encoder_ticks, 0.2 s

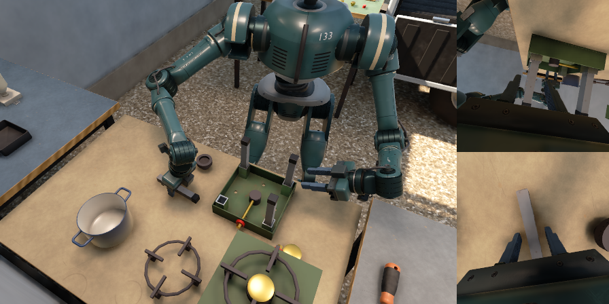R joints 61 44 -70 83 -119 99 145, 496 -322 16, -8 -25 -96, -94 33 -1, 48. L joints 30 21 -16 91 -87 99 113, 438 85 116, -22 -86 -46, 97 -25 0, 48. Torso joints 353. Base. Camera 990 -11 803, -65 -17 -74, -24 97 -2
2745,2550,1251,2996,692,3178,3697,48,2391,2292,1863,3081,1060,3170,3328,48,353,0,0,2048

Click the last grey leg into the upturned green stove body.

2745,2550,1251,2996,692,3178,3697,8,2390,2292,1863,3081,1060,3170,3328,48,353,0,0,2048
